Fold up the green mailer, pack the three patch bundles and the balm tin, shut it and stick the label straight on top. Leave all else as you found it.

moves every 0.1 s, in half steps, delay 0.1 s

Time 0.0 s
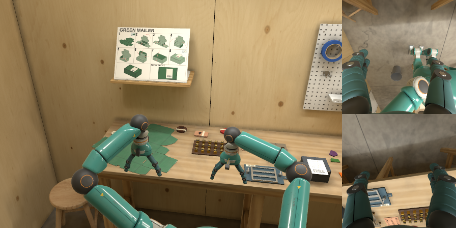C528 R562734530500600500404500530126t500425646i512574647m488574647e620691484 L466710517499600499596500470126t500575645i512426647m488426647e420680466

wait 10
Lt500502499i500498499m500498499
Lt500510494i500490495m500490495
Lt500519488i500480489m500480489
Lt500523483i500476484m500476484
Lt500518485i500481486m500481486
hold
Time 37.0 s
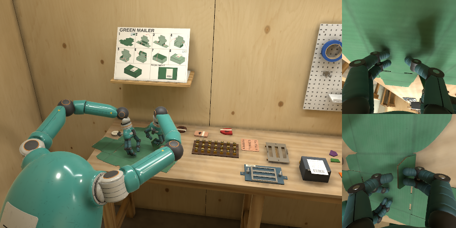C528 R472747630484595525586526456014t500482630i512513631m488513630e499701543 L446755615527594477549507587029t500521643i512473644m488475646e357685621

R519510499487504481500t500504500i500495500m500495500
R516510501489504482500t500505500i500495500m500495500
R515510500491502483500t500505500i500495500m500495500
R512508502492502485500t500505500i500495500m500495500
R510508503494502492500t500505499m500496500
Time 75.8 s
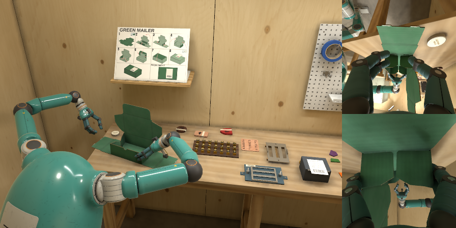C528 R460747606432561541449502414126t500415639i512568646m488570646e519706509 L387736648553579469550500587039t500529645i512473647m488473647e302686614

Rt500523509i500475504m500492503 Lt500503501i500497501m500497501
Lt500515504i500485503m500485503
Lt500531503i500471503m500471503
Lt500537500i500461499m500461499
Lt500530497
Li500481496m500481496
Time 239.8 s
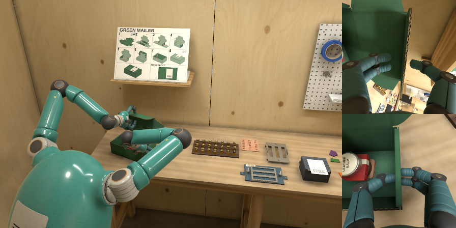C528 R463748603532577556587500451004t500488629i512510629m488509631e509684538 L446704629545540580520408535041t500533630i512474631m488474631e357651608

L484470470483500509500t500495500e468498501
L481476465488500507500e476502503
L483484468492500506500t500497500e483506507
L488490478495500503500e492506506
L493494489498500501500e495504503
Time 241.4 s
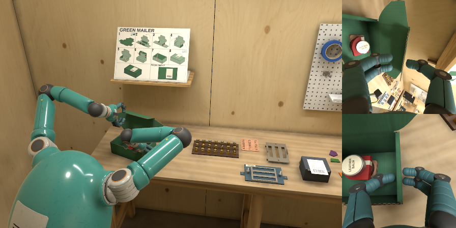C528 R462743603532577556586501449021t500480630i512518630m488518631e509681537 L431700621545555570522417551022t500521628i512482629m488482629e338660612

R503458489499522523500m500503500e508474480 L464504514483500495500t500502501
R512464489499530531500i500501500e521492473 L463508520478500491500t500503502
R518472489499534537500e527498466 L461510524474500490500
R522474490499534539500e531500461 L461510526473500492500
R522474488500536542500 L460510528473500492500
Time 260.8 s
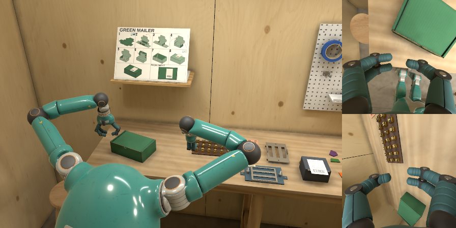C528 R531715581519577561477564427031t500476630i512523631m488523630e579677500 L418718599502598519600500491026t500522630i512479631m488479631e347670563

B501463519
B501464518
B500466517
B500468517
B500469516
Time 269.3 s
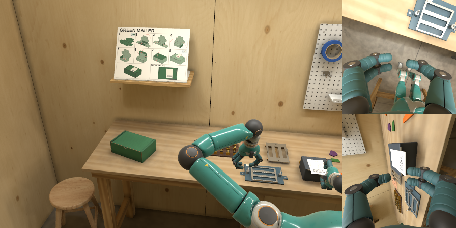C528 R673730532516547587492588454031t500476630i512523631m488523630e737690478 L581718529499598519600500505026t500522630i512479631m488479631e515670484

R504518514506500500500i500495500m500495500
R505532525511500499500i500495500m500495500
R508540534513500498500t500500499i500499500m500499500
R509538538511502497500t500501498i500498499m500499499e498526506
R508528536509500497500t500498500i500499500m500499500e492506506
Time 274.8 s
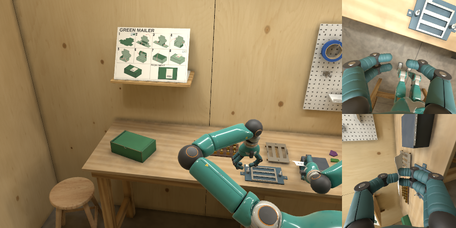C528 R648718531516534593494594466000t500492629i512506630m488505630e705665485 L581718529499598519600500505026t500522630i512479631m488479631e515669484

hold
R500500500
hold
B500502499
B500505498
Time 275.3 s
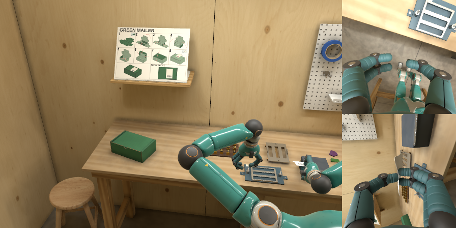C528 R648718531516534593494594466000t500492629i512506630m488505630e706665485 L581718529499598519600500505026t500522630i512479631m488479631e515669484

B500508496
B500511495
B500514493
B500517492
B500519490
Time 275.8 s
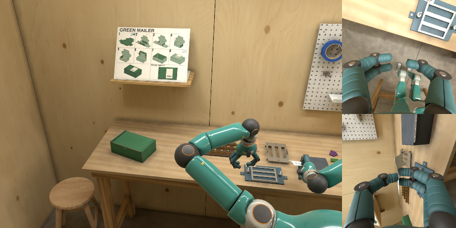C528 R644718531517534592494594467000t500492629i512506630m488505630e701665485 L577718531499598519600500503026t500522630i512479631m488479631e511669487

B501522489
B501525488
B501527487
Rt500501500i500497499 B500529486
B500532485
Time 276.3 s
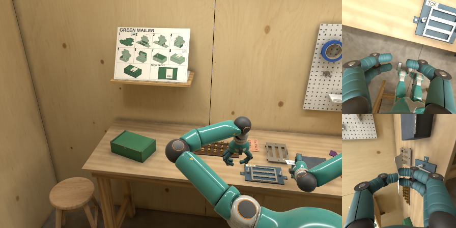C528 R637718533522534591492594467000t500491629i512506630m488505630e691665484 L570718537500598519600500498026t500522630i512479631m488479631e501669496

B501533484
B501535483
B501536482
B501537481
B501538481
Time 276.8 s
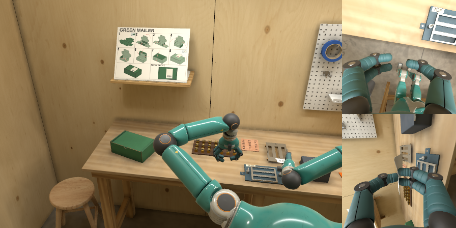C528 R626718537528534590490594468000t500491629i512506631m488505630e678665484 L560718544502598519600500492026t500522630i512479631m488479631e489669508

B501539481
B501539481
B501539481
B501538481
B501538481
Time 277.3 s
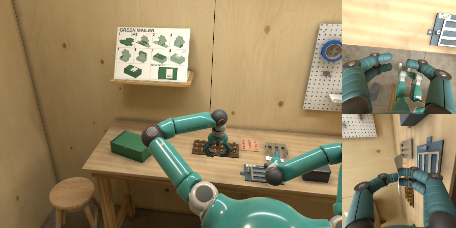C528 R615718541534534588488594468000t500491629i512506631m488505630e663665485 L550718554503598519599500484026t500522630i512479631m488479631e476669523

B500538482
B500537482
B501536483
B501534483
B501532484
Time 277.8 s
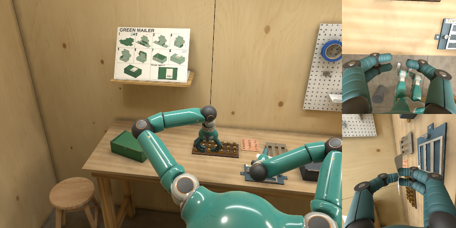C528 R605718546540534585486594469000t500491629i512506631m488505630e649665487 L540718563504598518598500478026t500522630i512479631m488479631e465669537

B501530485
B500528486
B500526487
B500524488
B501521490
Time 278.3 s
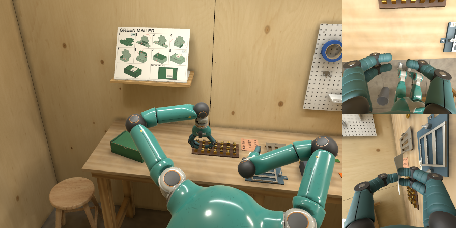C528 R598718550545534583484594470000t500491629i512506631m488505630e638665488 L534718570505598518596500473026t500522630i512479631m488479631e458669548

B501518491
B500516493
B500513494
B500509495
B500506497
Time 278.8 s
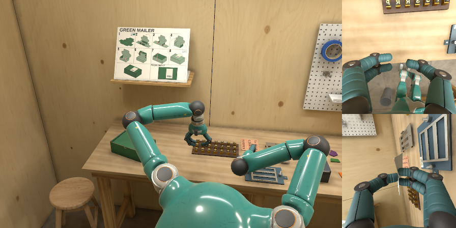C528 R594718553547534581483594470000t500491629i512506631m488505630e633665490 L531718575506598518595500470026t500522630i512479631m488479631e454669555

hold
B500502500
B500503500
B499505499
B498507499
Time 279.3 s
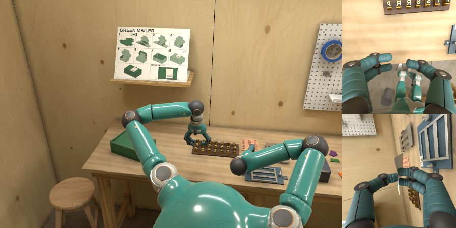C528 R593718553547534581483594471000t500491629i512506631m488505630e631665490 L530718576506598518595500470026t500522630i512479631m488479631e453669556

B498509500
B498512500
B498514500
B498516500
B497518500
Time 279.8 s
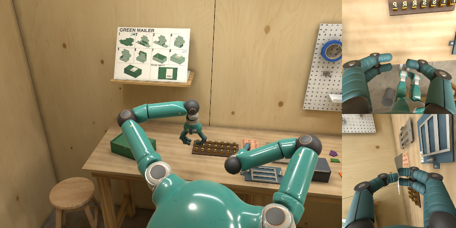C528 R587718556547534581483594471000t500491629i512506631m488505630e625665493 L524718578506598518595500470026t500522630i512479631m488479631e446669558

B496521500
B496522500
Ri500497497m500498499 B496524499
B496526499
B495528500
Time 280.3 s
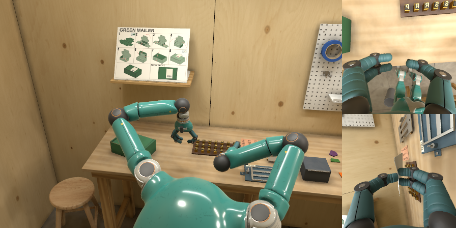C528 R575718560547534581483594471000t500491629i512505630m488505630e613665497 L512718583506598518595500470026t500522630i512479631m488479631e435669563

B495530500
B495531500
B494532499
B494533499
B494535499
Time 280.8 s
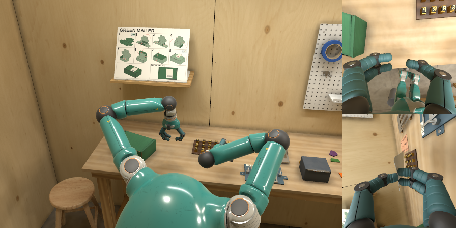C528 R557718567547534581483594471000t500491629i512505630m488505630e597665503 L494718590506598518595500469026t500522630i512479631m488479631e419669570

Ri500498500 B494536500
B494537500
B494538500
B493539499
B493539499
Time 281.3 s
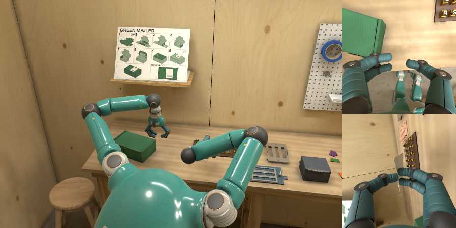C528 R540718574548534581483594471000t500491630i512505631m488505630e578665511 L477718597506598518595500469026t500522630i512479631m488479631e399669578

B493539499
B493540500
B493540500
B494540500
B494540499
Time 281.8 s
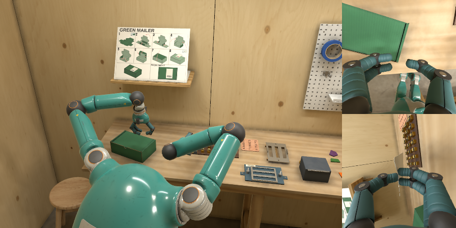C528 R517718583548534581483594471000t500491630i512505631m488505630e557665519 L454718606506598518595500469026t500522630i512479631m488479631e379669586

B493540499
B493539499
B493539500
B494538500
B494537499
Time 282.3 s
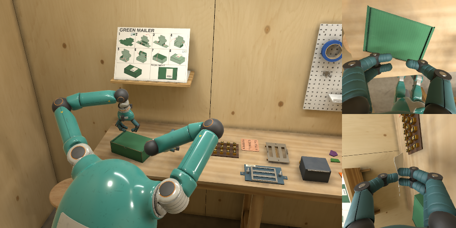C528 R497718591548534581483594471000t500491630i512505631m488505630e537665527 L434718614506598518595500469026t500522630i512479631m488479631e359669594

B494536499
B494535500
B494534500
B494533499
B494531499
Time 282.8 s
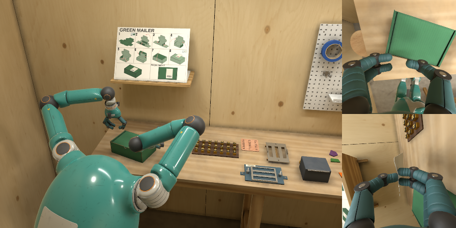C528 R480718598548534581483594471000t500491630i512505631m488505630e519665534 L417718621506598518595500469026t500522630i512479631m488479631e341669602

B495530500
B496528500
B496527500
B496525500
B496523499
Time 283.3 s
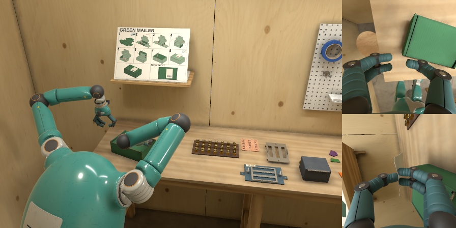C528 R467718604548534581483594471000t500491630i512505631m488505630e505665540 L404718627506598518595500469026t500522630i512479631m488479631e327669608

B496521499
B496518500
Ri500497498 B497516500
B498514500
B498513500
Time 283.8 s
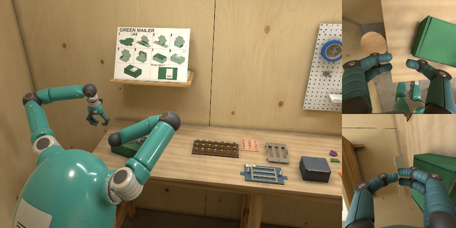C528 R457718607548534581483594471000t500491630i512505630m488505630e496665544 L395718631506598518595500469026t500522630i512479631m488479631e318669612

B498510500
B499508500
B499505500
B499503500
hold
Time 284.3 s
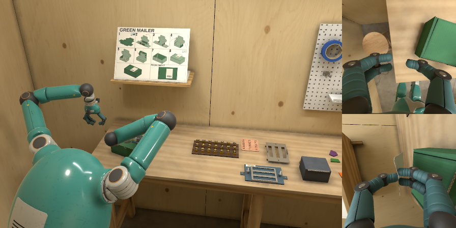C528 R454718609548534581483594471000t500491630i512505630m488505630e492665545 L392718632506598518595500469026t500522630i512479631m488479631e314669613

hold
hold
R492506506 L515502500498502501500
R478512512500502500500 L533502502498504501500
R463524520e446498532 L560506502495506503500
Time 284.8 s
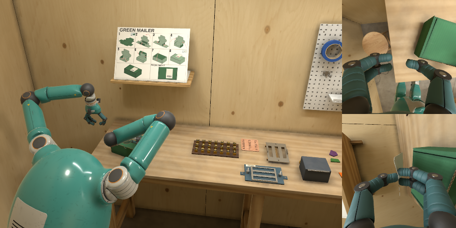C528 R452719610549534580482594471000t500491630i512505630m488505630e490667548 L395718632506598517594500467026t500522630i512479631m488479631e318669615

R454532526500504500500e435496537 L585508503493508504500
R459532523e446512534 L601510504491512503500
R474532515499502502500e470520524 L608510503491512503500
R488524507e479508513 L610508502491512503500
R498514501500500500500e486496504 L610508502491512503500
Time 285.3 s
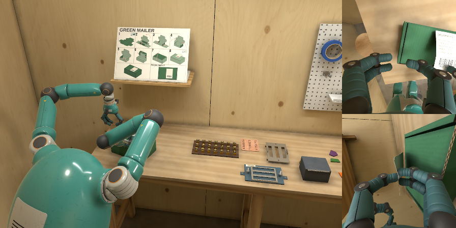C528 R444727615550534579481594471000t500491630i512505630m488505630e477668555 L422720632503600507591501458026t500522630i512479631m488479631e346667621

L606512501491512503500
L602512502493510504500
L586520499495508503500
L569526494496506501500
R498500499 L547532491
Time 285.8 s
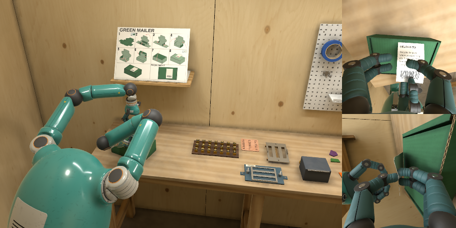C528 R444728614550534579482594471000t500491630i512505630m488505630e477668555 L447725632499600500587500450026t500522630i512479631m488479631e373671620

L533534489
L519526491
L512516493
hold
hold
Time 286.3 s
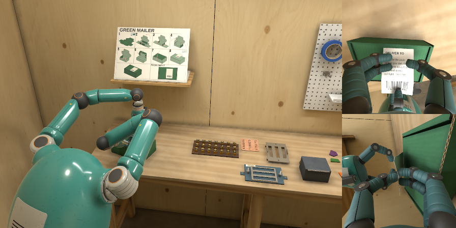C528 R444728614550534579482594471000t500491630i512505630m488505630e476668555 L452731630500600500587500450026t500522630i512479631m488479631e378674619

hold
L500500500
hold
R502500501
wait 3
R500502500
R500506500 L500502500
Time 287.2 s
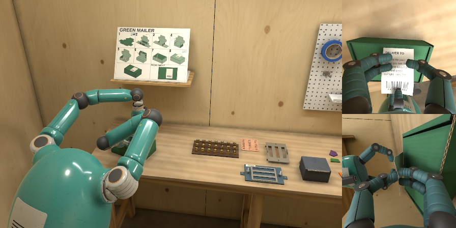C528 R444728614550534579482594471000t500491630i512505630m488505630e477668555 L452731629500600500587500450026t500522630i512479631m488479631e378674619

R500510500 L500508500
R498512499 L500516500
R498510499 L499520498
R500508500 L499522498
L499524498
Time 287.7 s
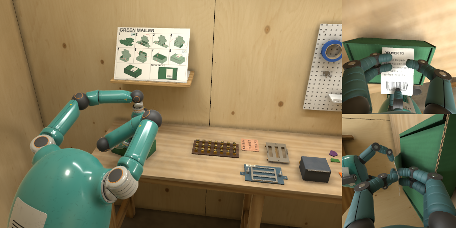C528 R444731614550534579482594471000t500491630i512505630m488505630e476670556 L452735629500600500587500450026t500522630i512479631m488479631e378676620

L501524498e502502501
L501520498
L501514498
L498514499
L498514499
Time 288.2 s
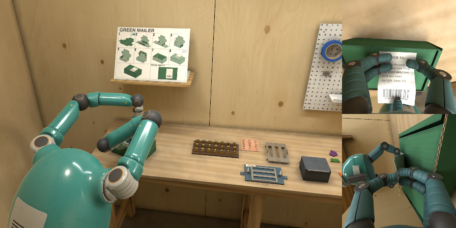C528 R444731614550534579482594471000t500491630i512505630m488505630e476670556 L452741629500600500587500450026t500522630i512479631m488479631e378677620

L500514500
L501514498t500500499
L500514500
Li500499501
Li500498502m500499501
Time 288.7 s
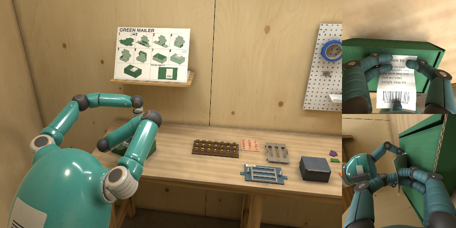C528 R444731614550534579482594471000t500491630i512505630m488506631e476670556 L452741629500600500587500450024t500522629i512480629m488480630e378677620

Lt500500501
Ri500499499 Lm500498501
Rt500501500m500499500 Li500497503m500498502
Rt500499500i500501500m500501500 Lt500501502
Rt500498500i500502500m500502500 Li500497503m500498502
Rt500496500i500504500m500504500
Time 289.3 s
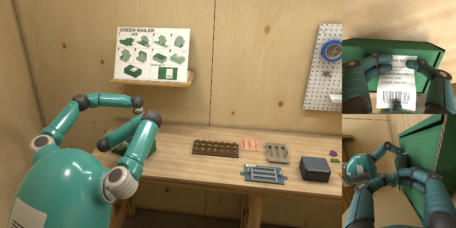C528 R444731614550534579482594471000t500490630i512506631m488506631e476670556 L452741629500600500587500450024t500521629i512480629m488480630e378677620

Rt500495500i500505500m500505500 Li500497503m500498502
Rt500494500i500509500m500510500 Lt500502502
Rm500510500 Li500496504
Ri500507500m500510500
Ri500505500m500508500 Lm500497502
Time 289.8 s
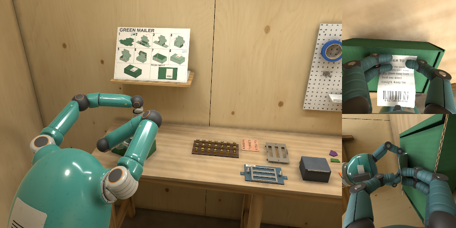C528 R444730614550534579481594471014t500483630i512514630m488514630e476670556 L452741629500600500587500450024t500521629i512480630m488479630e378677620

Ri500504501 L498514499
Ri500504501m500506501 Lt500503502i500495504
hold
Ri500503501m500505502
Lm500497502
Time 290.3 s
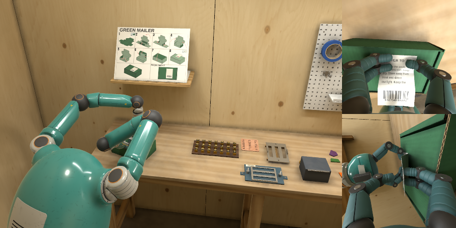C528 R444730614550534579481594471017t500483630i512517630m488517629e477670556 L452741629500600500587500450025t500521629i512480630m488479630e378677620

Ri500502501m500504502
Rm500504502
Rm500503502 Li500494504
Ri500501501m500503502
Rm500502502 Lt500503501
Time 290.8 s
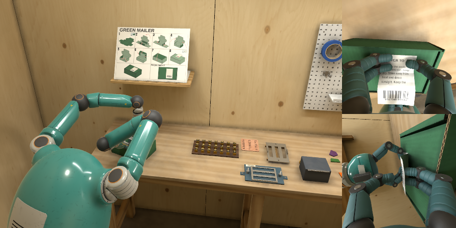C528 R444730614550535579481594471018t500483630i512517631m488518631e477669556 L452741629500600500586500450025t500522630i512480630m488479631e378677620

hold
R501508498i500501500
R497508495i500501500m500502501
R497508491m500502501
R493506488i500501500m500502501 Li500493504
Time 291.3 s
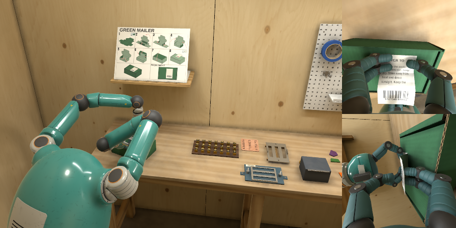C528 R443730614550534579481594471017t500483630i512516631m488517631e476670556 L452741628500600500586500450026t500523629i512480630m488479631e378677620

R492506485m500501500e489496503 Lm500496502
R491504483e479490502 Li500493505
R489504482e479486502
R488502484i500499500e477488501 Lm500497502
R493500488e484488499 Lt500501501
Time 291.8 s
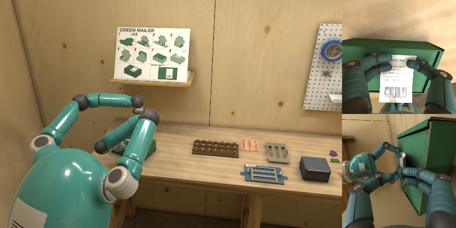C528 R440731609550534579481594471018t500483630i512517631m488518631e472667556 L452741628500600501586500450027t500523630i512479630m488478631e378677620

Rt500500499m500499499e492494500
R500500500 Lt500500501
hold
Rm500499500
Lt500500501m500498502
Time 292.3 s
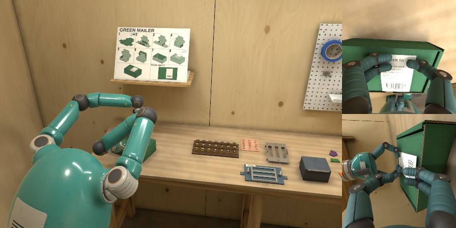C528 R440731608550534579482594471017t500483629i512516631m488517631e471666556 L452741628500600501586500450027t500523630i512479631m488478631e378677620

hold
R499502502
Lt500499500m500499501
hold
hold
R504494493494500505500
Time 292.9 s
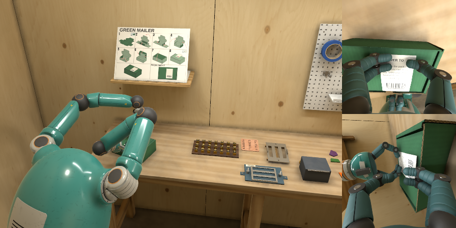C528 R440731608550534579482594471017t500483629i512516631m488516631e471666556 L452741628500600501586500450026t500522630i512479631m488478631e378677620

R508484480485498508500 L498516501
R512472460474496515500 L499514504499500502500i500493504m500499501
R519462445464496522500 L500514508
R535460442459496525500e594458418 L501514511501500504500
R550464446459496525500e602470406 L500514513
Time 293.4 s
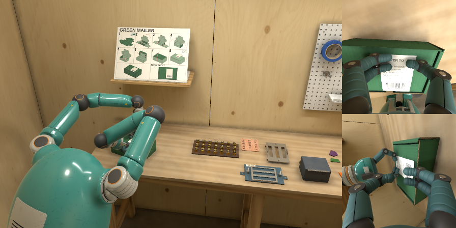C528 R443724597542557570471582451017t500483629i512516631m488516631e488657543 L452741629500600501586501450026t500522630i512479631m488478631e379677620

R572474457459498523500e606492398 L496514505
R592482465462498522500e603512394 L491514495499500502500
R599486470464500521500e590522396 L486514483
R594486472467500519500e565522409 L480514475m500499500
R571490480475500513500 L480514471t500501500i500495504m500499500
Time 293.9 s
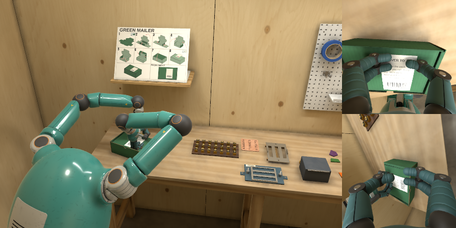C528 R465719586526585545457552426017t500483629i512516631m488516631e513660515 L451741627498600502586503450026t500521629i512477631m488478631e377676620

R543492488485500508500 L480514471m500501500
R520498496 L480514469i500496503m500501500
R506500500 L480514469
L480514469i500497503
L482514469
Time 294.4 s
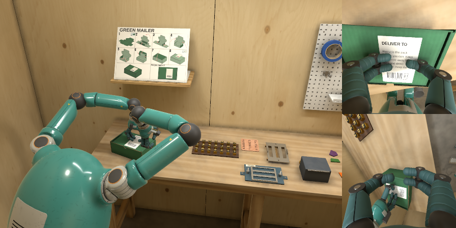C528 R473717583521591537455542422017t500483629i512516631m488516631e516661510 L446741620498600502586503450026t500522629i512477631m488480630e373675621

L482514469t500501501
L480514469i500497504
L482514469i500497504
L483514472i500497504m500499500
L487512479
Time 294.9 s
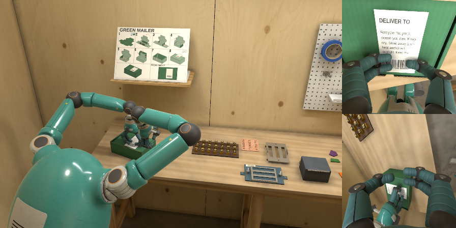C528 R473717583521590537455543422017t500483629i512516631m488516631e516661510 L442742612498600503586503449026t500522629i512479630m488479631e369673622

L490512486t500501502
hold
L495512494
hold
hold
